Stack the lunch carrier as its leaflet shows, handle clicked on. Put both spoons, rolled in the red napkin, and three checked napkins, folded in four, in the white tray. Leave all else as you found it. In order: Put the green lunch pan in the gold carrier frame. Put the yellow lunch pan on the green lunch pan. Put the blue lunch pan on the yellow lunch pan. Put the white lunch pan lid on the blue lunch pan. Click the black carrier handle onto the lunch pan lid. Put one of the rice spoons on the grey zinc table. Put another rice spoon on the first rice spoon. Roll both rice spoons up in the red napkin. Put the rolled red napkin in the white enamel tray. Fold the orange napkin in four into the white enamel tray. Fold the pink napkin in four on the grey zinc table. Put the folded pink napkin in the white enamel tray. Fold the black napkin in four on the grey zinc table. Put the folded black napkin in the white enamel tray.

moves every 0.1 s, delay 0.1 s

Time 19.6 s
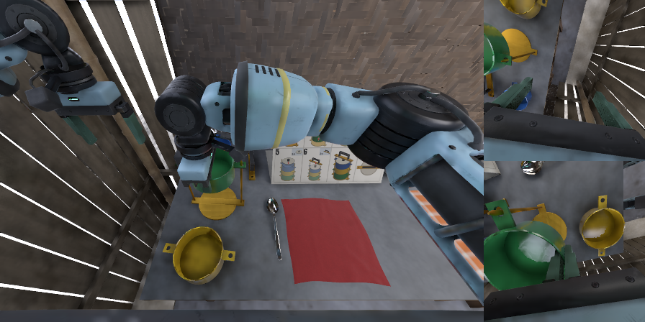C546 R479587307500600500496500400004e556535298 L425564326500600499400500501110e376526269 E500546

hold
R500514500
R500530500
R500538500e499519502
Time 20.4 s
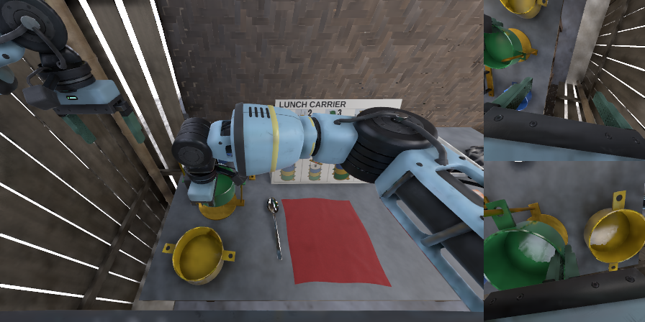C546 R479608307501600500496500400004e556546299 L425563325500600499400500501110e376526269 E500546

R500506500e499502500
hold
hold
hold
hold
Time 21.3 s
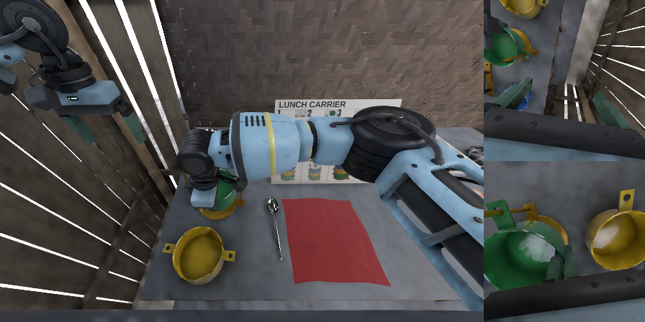C546 R479610307500600500496500400004e555540299 L426564326500600499400500501110e376526269 E500546

R500500500e492473497
Re491472495 Le500499499
Re493477496
L500498500501500500500
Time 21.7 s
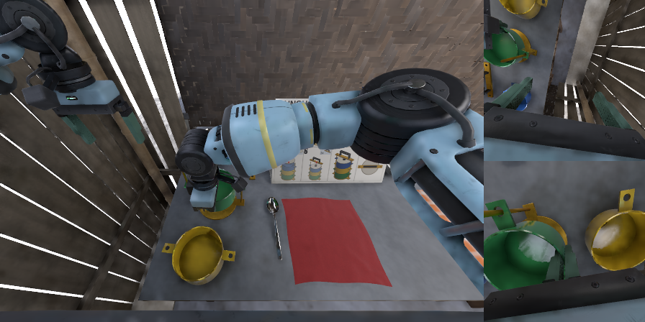C546 R479609307500600500496500400004e552528297 L425563325501600499400501501110e376525269 E500546

L500501500
hold
hold
R500502500
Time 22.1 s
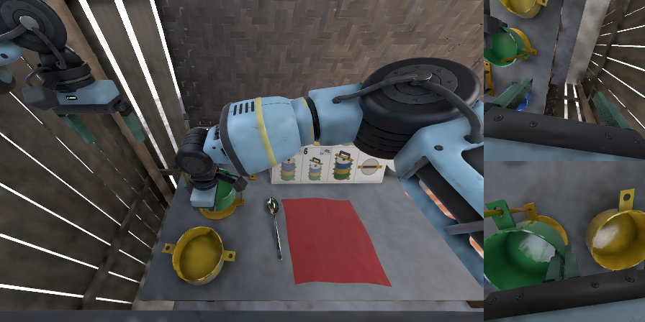C546 R479609307500600500496500400004e551528296 L425563325500600500400500501110e376525269 E500546

R500516500
R500529500
R500526500
R500514501e497505500
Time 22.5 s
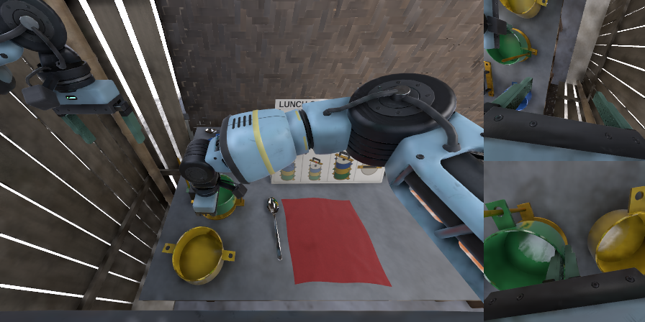C546 R479618307500600500496500400004e550533297 L425563325500600500400500501110e376525269 E500546

R500507500
R500506500
R500505500
hold
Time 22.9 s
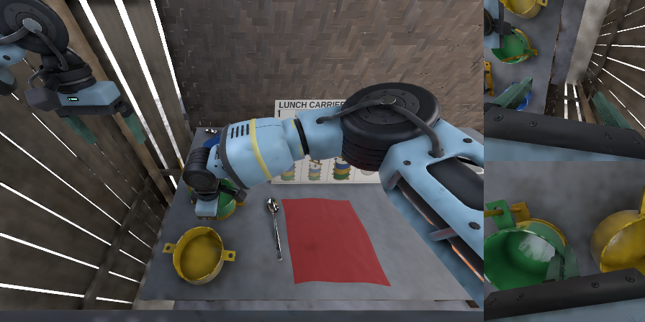C546 R479622307500600500496500400004e549535298 L425564326500600500400500501110e375525269 E500546

hold
R500501500500500500525
hold
hold
hold
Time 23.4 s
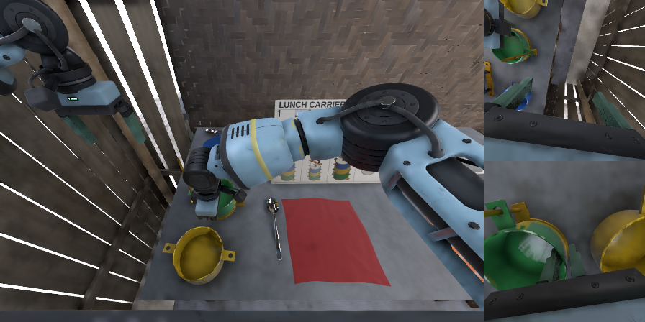C546 R479622307500600500496500400029e549535297 L425564326500600500400500501110e375525269 E500546

hold
hold
R500493500500500500504
R500480500
R500469498500500500508
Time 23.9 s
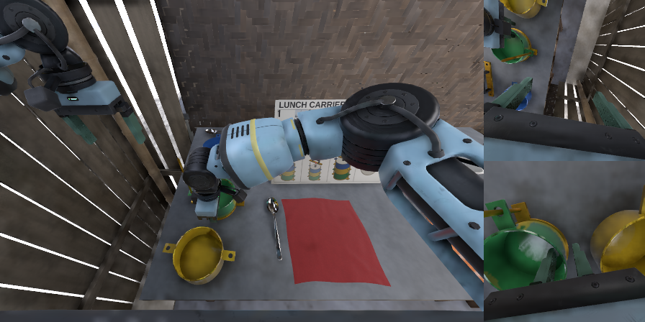C546 R479620307500600500496500400033e550533297 L425564326500600500400500501110e375525269 E500546

R499464494e504477497
R498472493e501480496
R499487497e500491498
hold
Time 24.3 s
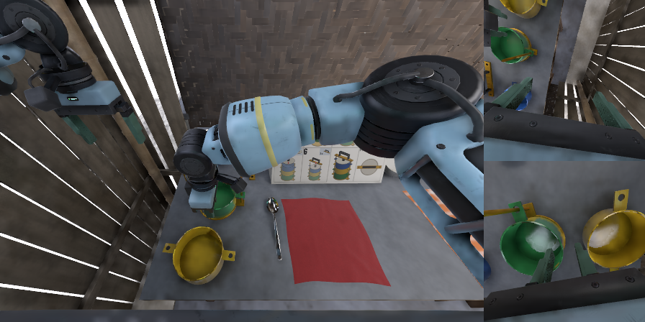C546 R479607305500600500496500400037e551526296 L425564326500600500400500501110e375525269 E500546

hold
R500499500
R498499493500501500500
R496497481
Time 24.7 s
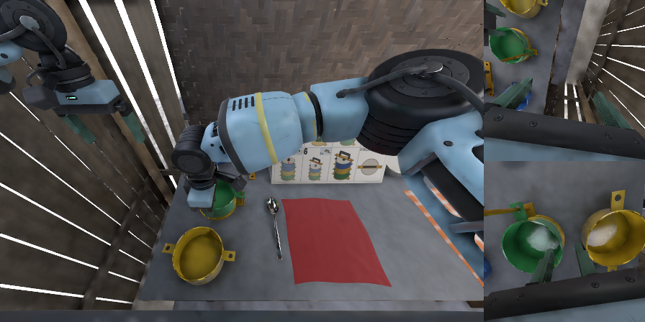C546 R479607305500600500496500400037e551525296 L425563325500600500400500501110e375525269 E500546

R494495472500501500500
R494495469500502500500
R495496475
Re500511503
